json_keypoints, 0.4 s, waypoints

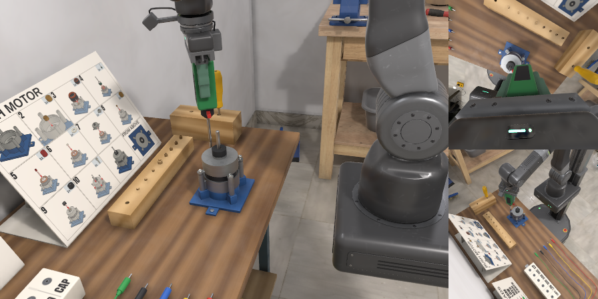R 459 -77 248, 0 0 -100, 44 -90 0, 42. Camera 178 674 579, 27 -81 -52, -96 -27 -7
{"arm": {"points": [459.6, -76.9, 367.8, 446.0, -49.4, 247.8, 473.0, -105.0, 247.9]}}

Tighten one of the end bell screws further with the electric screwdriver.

{"arm": {"points": [459.1, -76.0, 354.5, 447.7, -53.2, 234.4, 470.2, -99.6, 234.5]}}
